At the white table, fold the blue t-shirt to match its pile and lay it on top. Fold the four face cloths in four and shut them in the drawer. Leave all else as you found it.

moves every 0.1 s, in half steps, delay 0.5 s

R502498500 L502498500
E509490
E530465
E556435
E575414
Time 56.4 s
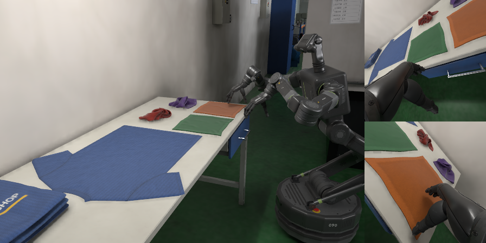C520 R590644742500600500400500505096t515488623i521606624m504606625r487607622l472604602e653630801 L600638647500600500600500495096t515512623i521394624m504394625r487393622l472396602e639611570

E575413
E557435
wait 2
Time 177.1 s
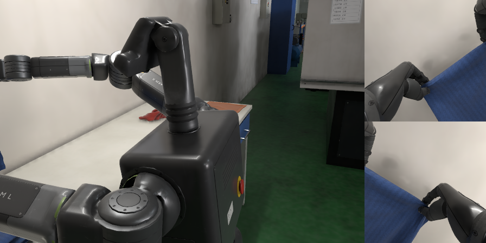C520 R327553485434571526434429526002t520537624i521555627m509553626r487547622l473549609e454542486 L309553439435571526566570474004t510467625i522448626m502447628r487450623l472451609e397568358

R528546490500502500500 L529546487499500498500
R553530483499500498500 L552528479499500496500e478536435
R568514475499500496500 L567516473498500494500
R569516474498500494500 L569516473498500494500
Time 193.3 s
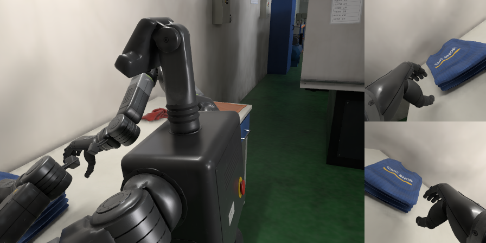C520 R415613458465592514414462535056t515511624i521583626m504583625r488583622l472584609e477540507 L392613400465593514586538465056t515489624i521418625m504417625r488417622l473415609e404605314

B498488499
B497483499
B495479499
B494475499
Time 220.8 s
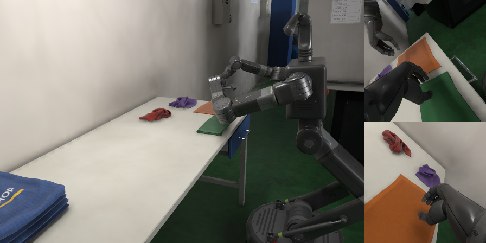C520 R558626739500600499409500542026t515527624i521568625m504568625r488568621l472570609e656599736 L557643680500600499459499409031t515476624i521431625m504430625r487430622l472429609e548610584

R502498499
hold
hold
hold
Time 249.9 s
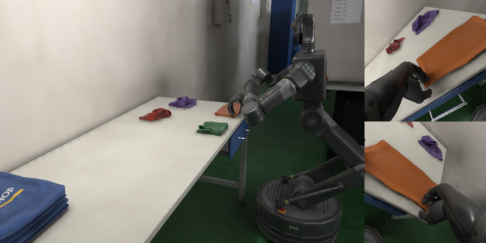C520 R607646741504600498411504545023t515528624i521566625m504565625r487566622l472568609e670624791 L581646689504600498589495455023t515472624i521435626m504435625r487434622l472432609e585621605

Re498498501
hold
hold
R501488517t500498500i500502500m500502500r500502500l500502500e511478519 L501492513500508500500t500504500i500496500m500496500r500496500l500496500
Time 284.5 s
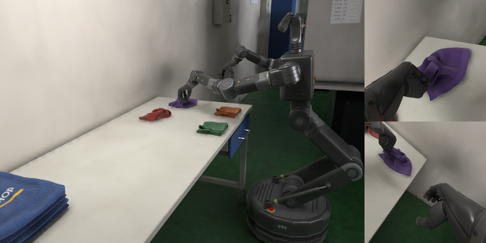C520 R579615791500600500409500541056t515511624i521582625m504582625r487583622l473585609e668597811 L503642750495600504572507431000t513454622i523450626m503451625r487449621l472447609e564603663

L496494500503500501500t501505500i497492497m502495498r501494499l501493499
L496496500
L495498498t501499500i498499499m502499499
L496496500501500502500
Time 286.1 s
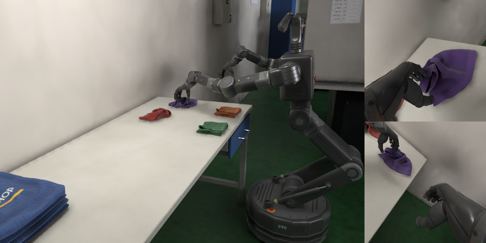C520 R579615791500600500409500541056t515511624i521582625m504582625r487583622l473585609e668597811 L499642751493600507572510431056t515489624i521418625m504418626r488417622l472415609e565601666

L503504497
L503510497
L503518497
L501522497
L501522497
L501516497
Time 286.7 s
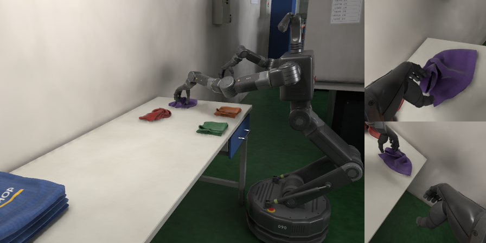C520 R579615791500600500409500541056t515511624i521582625m504582625r487583622l473585609e668597811 L499642751492599507572510431056t515489624i521418625m504418626r488417622l472415609e565601666

Lm500500499
hold
Lm500499500
hold
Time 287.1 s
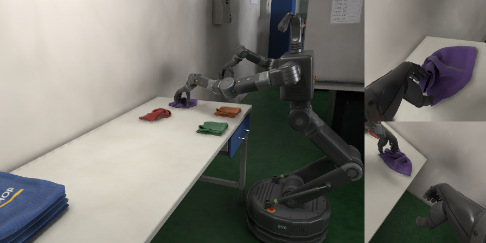C520 R579615791500600500409500541056t515511624i521582625m504582625r487583622l473585609e668597811 L499647751493599507572510431056t515489624i521418625m504418626r488417622l472415609e565603667

hold
L503504497
L501506497
L501504497
Li501500500
hold
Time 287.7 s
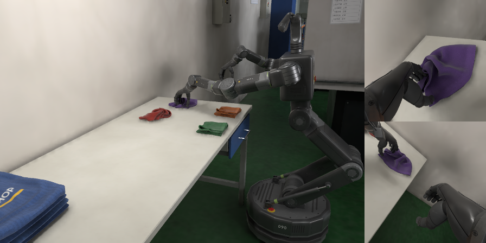C520 R579615791500600500409500541056t515511624i521582625m504582625r487583622l473585609e668597811 L499648751492599507572511431056t515489624i521418625m504418625r488417622l472415609e566604667

hold
L501504497
hold
Lm500500501
hold
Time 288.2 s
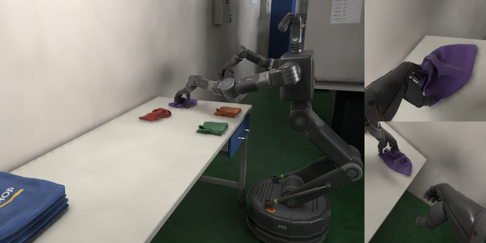C520 R579615791500600500409500541056t515511624i521582625m504582625r487583622l473585609e668597811 L499649751492599507572511431056t515489624i521418625m504418625r488417622l472415609e566604667

hold
Lt500495500i500505500m500505500r500505500l500505500
hold
Lt500495500i500505500m500505500r500505500l500505500
Lt500496500i500505500m500505500r500505500l500505500
L503504497t500496500i500505500m500505500r500505500l500505500
Lt500496500i500505500m500505500r500505500l500505500
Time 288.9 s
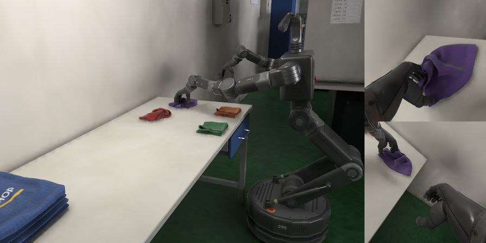C520 R579615791500600500409500541056t515511624i521582625m504582625r487583622l473585609e668597811 L499649751492599507572511431056t515489624i521418625m504418625r488417622l472415609e566604667

Lt500496500i500505500m500505500r500505500l500505500
Lt500496500i500505500m500505500r500505500l500505500
Lt500496500i500505500m500505500r500505500l500505500
Lt500496500i500505500m500505500r500505500l500505500
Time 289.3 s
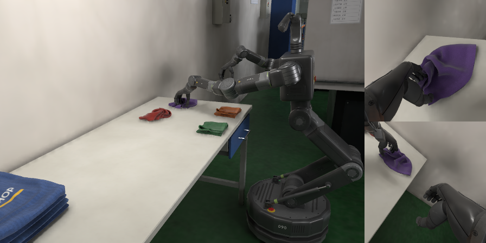C520 R579615791500600500409500541056t515511624i521582625m504582625r487583622l473585609e668597811 L499649752492599507572511431044t515483624i521424625m504423625r488424622l472423609e566604667

L502504495t500496500i500505500m500505500r500505500l500505500
Lt500495500i500506500m500505500r500505500l500505500
Lt500495500i500506500m500505500r500505500l500505500
Lt500495500i500506500m500505500r500505500l500505500
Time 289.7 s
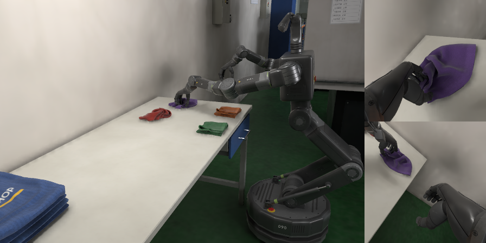C520 R579615791500600500409500541056t515511624i521582625m504582625r487583622l473585609e668597811 L499649752492599507572511431036t515479624i521428625m504427625r488430622l472428609e566604667

Lt500495500i500507500m500505500r500505500l500505500
Lt500494500i500508500m500505500r500505500l500505500
Lt500493500i500508499m500506500r500505500l500505500
Lt500493500i499509499m500506500r500505500l500505500
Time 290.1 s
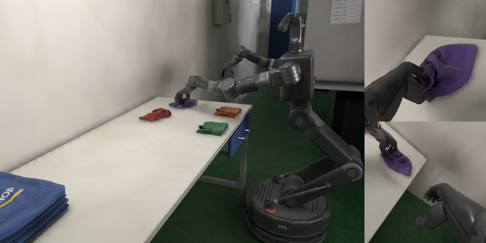C520 R579615791500600500409500541056t515511624i521582625m504582625r487583622l473585609e668597811 L499649752492599507572511431026t515474625i521434626m504432625r488437622l472435609e566604667

Lt500492499i499509498m500506499r500505500l500505500
Lt500491499i500509499m500507499r500506500l501506500
Lt500495499m500501500r500506500l501506500
Lt501480493i499511496m500505498r500502499l500501500
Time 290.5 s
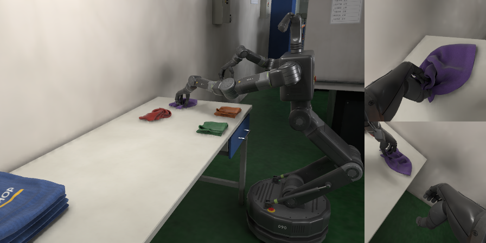C520 R579615791500600500409500541056t515511624i521582625m504582625r487583622l473585609e668597811 L499649752492599507572511431019t515470625i522439627m504435626r488442622l472441609e566604667

Lt504464484i498520491m500510496r500501499l500500499
L503504497t506455475i497525487m500513494l500499500
hold
hold
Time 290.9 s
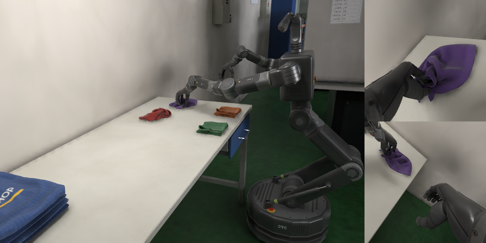C520 R579615791500600500409500541056t515511624i521582625m504582625r487583622l473585609e668597811 L499649752492599507572511431009t515467626i522445627m504440626r488449622l472448609e566604667

hold
L501504497t506460477
hold
hold
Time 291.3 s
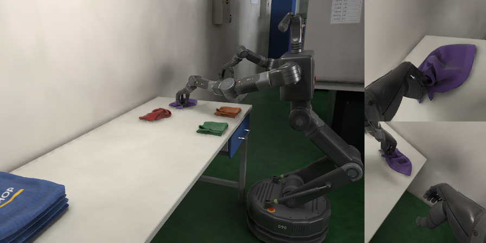C520 R579615791500600500409500541056t515511624i521582625m504582625r487583622l473585609e668597811 L499649752492599507572511431003t513462624i519447626m503443625r488451621l472449609e566604667

hold
L501502497
hold
L501504497
hold
hold
L501502497
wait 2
L501504497
hold
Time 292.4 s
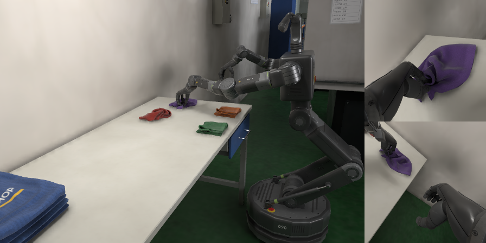C520 R579615791500600500409500541056t515511624i521582625m504582625r487583622l473585609e668597811 L499649751492599507572510431001t515461624i521446626m503443624r488451621l472449609e566604667

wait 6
L501502497
hold
hold
L503490497503500501500
L507482497503500503500
L509468496504500505500
L512454497504500505500
L511446495506500504500
L513448494506500504500
L511450495506500504500
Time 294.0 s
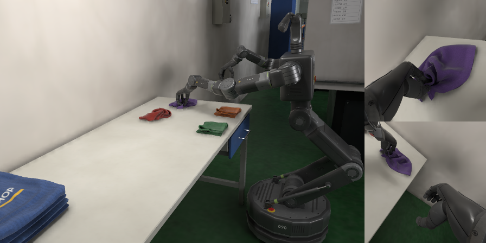C520 R579615791500600500409500541056t515511624i521582625m504582625r487583622l473585609e668597811 L499648751492599508572511431001t515460624i521446626m503443624r488451621l472449609e566604667

L512450497505500506500
L509458496504500505500
L507468497503500503500
L505482496
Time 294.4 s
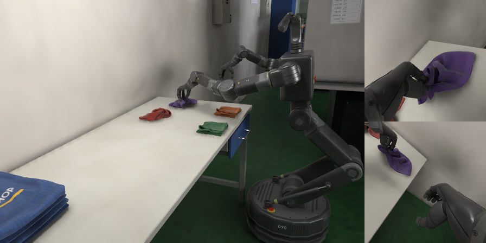C520 R579615791500600500409500541056t515511624i521582625m504582625r487583622l473585609e668597811 L501640751489599511572516432001t515460624i521446627m503443624r488451621l472449609e564605662

hold
L501498497
hold
hold
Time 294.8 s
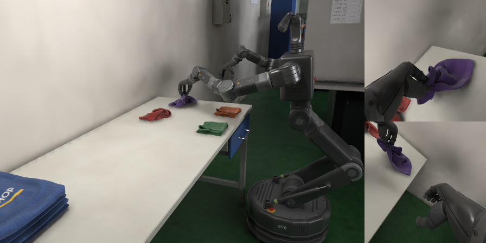C520 R579615791500600500409500541056t515511624i521582625m504582625r487583622l473585609e668597811 L503631751485598514571520433001t515460624i521445627m503443624r488451621l472449609e562604658

hold
hold
R497498499495500504500 L504484498502500504500
R495498498490500507500 L505470498504500505500
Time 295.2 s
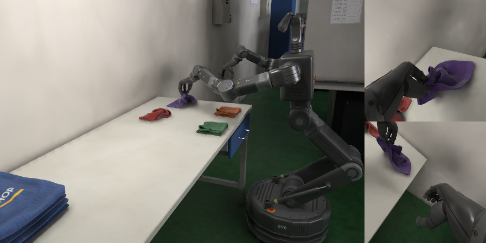C520 R579615791500600500409500541056t515511624i521582625m504582625r487583622l473585609e668597811 L503630751485598515571521433001t515460624i522445627m503443624r488451621l472449609e562604658

R490498498480502509500 L511452495508500507500
R487498495475502512500 L515440493509500509500
R485500496471500513500 L518434492509500509500e489488481
R486502493471500513500 L518432492509500509500e489486481
R484502494472500515500 L520434491509500511500e492488482
R484502494472500515500 L522432490509502511500
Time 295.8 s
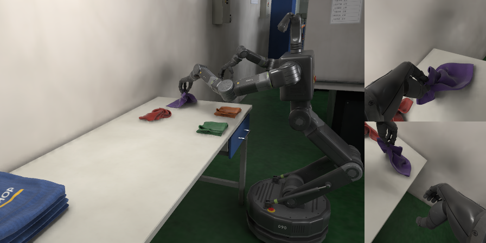C520 R578615790497600495409500541056t515511624i521582625m504582625r487583622l473585609e669598811 L504626751483597516571523433000t515460624i522445627m503443624r488451621l472449609e562604657

R484502494473500512500 L524432489511502510500
R483502492471500513500 L525434487511500510500i497527487
R482502490471500513500 L525434487509500511500
R483504492472500515500 L526434486509500509500
